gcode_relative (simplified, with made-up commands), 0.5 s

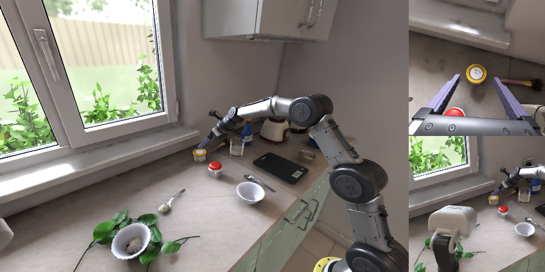R 653 -52 118, 64 12 -76, 19 -98 0, 80. Camera 71 441 528, 69 -57 -44, -64 -77 0

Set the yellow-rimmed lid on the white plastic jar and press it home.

G91 G1 X-14.6 Y-3.0 Z27.4
